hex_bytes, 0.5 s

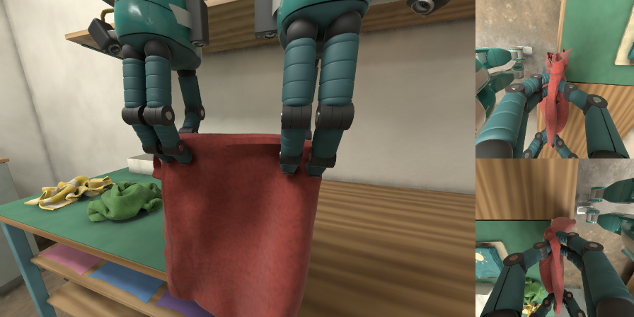R 61 35 148, 2 100 5, -26 5 -96, 0, tips 0 -8 144, 12 8 147, -12 9 147. L -68 34 184, 1 100 5, 26 -5 97, 3, tips 0 11 145, 12 -9 147, -12 -9 147. Base. Head 18 14. Camera 285, 0 25 97, 100 0 0

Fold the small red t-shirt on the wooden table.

800800800800800800FFF800800800800800800800800800800800800800800800FFF8008008008008008008008008008003DC800800800
